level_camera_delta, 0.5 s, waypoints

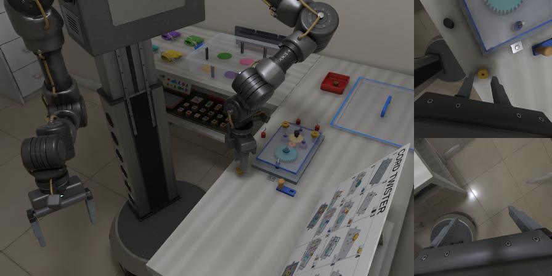R -362 694 503, 4 97 -26, -80 -13 -58, 110. L 71 746 771, 0 100 0, 32 0 -95, 37. Base. Camera 789, -3 64 77, 100 4 0

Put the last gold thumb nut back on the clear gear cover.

R500500500500500500500 L499528500 B500500499
